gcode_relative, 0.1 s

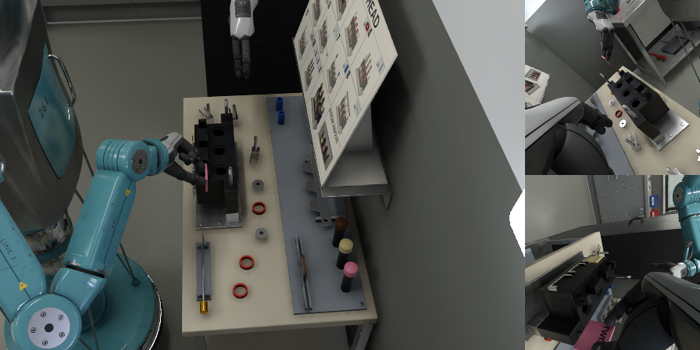R 406 -105 203, 64 -1 -77, 1 100 0, 14, tips 15 25 125, 16 64 126, 7 45 63. L 509 226 217, 0 0 -100, 0 100 0, 96, tips 15 12 123, 21 -106 124, 4 -106 125. Base. Camera 447 -846 1075, 7 64 -77, 100 -9 2

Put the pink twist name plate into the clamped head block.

T1 G91 G1 X-2.8 Y22.4 Z-2.1 A0.0 B-0.5 C0.0 S0.0
T1 M100 (thumb) -0.5 -3.3 0.4
T1 M100 (index) -1.0 2.7 0.9
